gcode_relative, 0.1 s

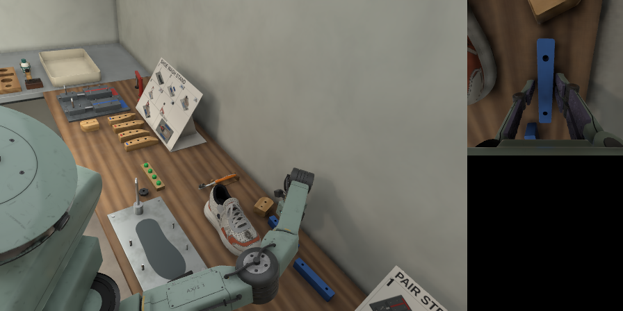R 690 469 29, 1 0 -100, 82 58 1, 38. Base. Camera 446 -283 916, 3 79 -61, 99 6 13

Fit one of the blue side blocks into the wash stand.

G91 G1 X0.0 Y0.0 Z0.0 A0.0 B0.0 C0.0 S11.8
